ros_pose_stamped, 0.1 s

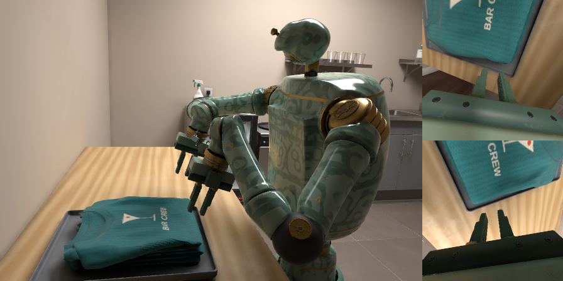R 435 -118 169, 30 -6 -95, 95 0 30, 22. L 424 159 168, 31 -2 -95, -95 -1 -31, 22. Base. Camera 538 872 523, -19 -95 -24, -98 18 5
right_pose: {position: {x: 0.4352, y: -0.1184, z: 0.1689}, orientation: {x: 0.703, y: 0.694, z: 0.087, w: 0.129}}
right_gripper: {position: 0.0221}
left_pose: {position: {x: 0.4242, y: 0.1589, z: 0.1685}, orientation: {x: -0.699, y: 0.697, z: -0.120, w: 0.105}}
left_gripper: {position: 0.0225}
base: {forward: 0.0000, left: 0.0000, turn_left: 0.000}

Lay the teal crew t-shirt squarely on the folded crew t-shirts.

right_pose: {position: {x: 0.4613, y: -0.1265, z: 0.1880}, orientation: {x: 0.703, y: 0.705, z: 0.056, w: 0.072}}
left_pose: {position: {x: 0.4516, y: 0.1679, z: 0.1886}, orientation: {x: -0.710, y: 0.698, z: -0.070, w: 0.064}}
base: {forward: 0.0001, left: 0.0002, turn_left: 0.000}
